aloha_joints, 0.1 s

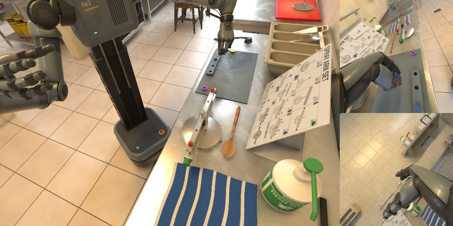R joints 15 23 32 107 -88 58 -143, 546 -279 1349, 30 95 11, 93 -32 18, 96, tips 17 -13 122, 29 106 123, 6 107 125, -18 107 121. L joints -31 59 27 122 86 -67 -26, 393 437 991, -6 -7 -100, -85 52 2, 8, tips 17 -34 123, 25 -60 124, 6 -57 124, -14 -43 57. Torso joints 747. Base. Camera 955 -247 1529, -56 33 -76, 59 80 -9
[-0.546, 1.030, 0.468, 2.129, 1.498, -1.169, -0.449, 0.08, 0.017, -0.034, 0.123, 0.025, -0.060, 0.124, 0.006, -0.057, 0.124, -0.014, -0.043, 0.057, 0.260, 0.396, 0.550, 1.872, -1.533, 1.015, -2.500, 1.00, 0.017, -0.013, 0.122, 0.029, 0.106, 0.123, 0.006, 0.107, 0.125, -0.018, 0.107, 0.121, 0.747, 0.000, 0.000, 0.000]

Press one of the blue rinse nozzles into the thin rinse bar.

[-0.464, 1.069, 0.350, 2.206, 1.336, -1.098, -0.160, 0.00, 0.018, -0.047, 0.120, 0.024, -0.053, 0.122, 0.006, -0.051, 0.122, -0.013, -0.043, 0.057, 0.261, 0.396, 0.550, 1.871, -1.533, 1.015, -2.500, 1.00, 0.017, -0.013, 0.122, 0.029, 0.106, 0.124, 0.006, 0.107, 0.125, -0.018, 0.107, 0.121, 0.747, 0.000, 0.000, 0.000]
